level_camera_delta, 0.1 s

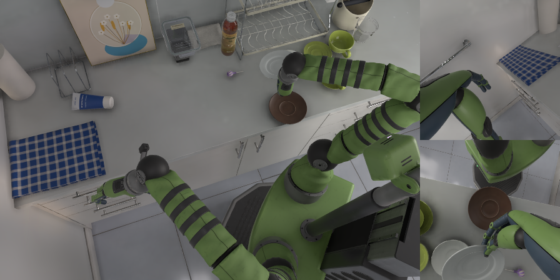R 299 1075 727, 4 62 79, -4 79 -61, 0, tips 13 39 146, 27 49 143, 6 55 145. L -230 972 233, 0 100 0, 99 0 17, 118, tips 15 27 141, 23 -110 144, 6 -110 144. Camera 1177, 2 92 39, 100 -2 0

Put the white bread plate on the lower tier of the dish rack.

R535494550502482500500t512533492i492480489m499481489 L500500500
